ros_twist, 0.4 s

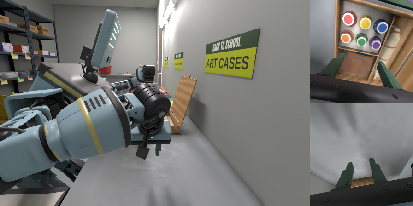R 468 -335 129, -4 47 -88, -100 -10 -1, 39. L 423 273 151, 1 -13 -99, 99 10 0, 80. Base. Camera 495 -791 398, -3 97 -23, 100 3 2

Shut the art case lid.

right_twist: {linear: {x: 0.000, y: 0.000, z: 0.000}, angular: {x: 0.00, y: 0.00, z: 0.00}}
right_gripper: {position: 0.039}
left_twist: {linear: {x: 0.006, y: 0.001, z: 0.013}, angular: {x: 0.02, y: -0.02, z: 0.08}}
left_gripper: {position: 0.083}
cmd_vel: {linear: {x: 0.000, y: 0.000}, angular: {z: 0.000}}
